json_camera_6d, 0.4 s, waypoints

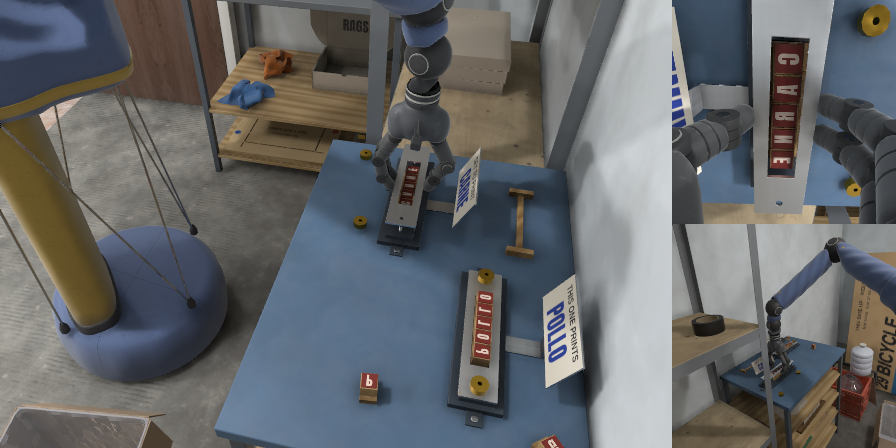R 146 -87 1085, -1 71 70, -97 -17 16, 51, tips 0 -37 176, 15 37 178, -15 37 178. Base. Camera 761, -1 -71 -70
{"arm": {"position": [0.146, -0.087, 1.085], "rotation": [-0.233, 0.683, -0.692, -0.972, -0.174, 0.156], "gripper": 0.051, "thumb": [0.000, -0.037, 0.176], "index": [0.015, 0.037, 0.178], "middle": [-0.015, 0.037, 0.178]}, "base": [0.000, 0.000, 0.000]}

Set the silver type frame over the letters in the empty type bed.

{"arm": {"position": [0.147, -0.083, 1.090], "rotation": [-0.233, 0.685, -0.690, -0.972, -0.187, 0.143], "gripper": 0.037, "thumb": [0.000, -0.027, 0.174], "index": [0.015, 0.029, 0.177], "middle": [-0.015, 0.029, 0.177]}, "base": [0.000, 0.000, 0.000]}
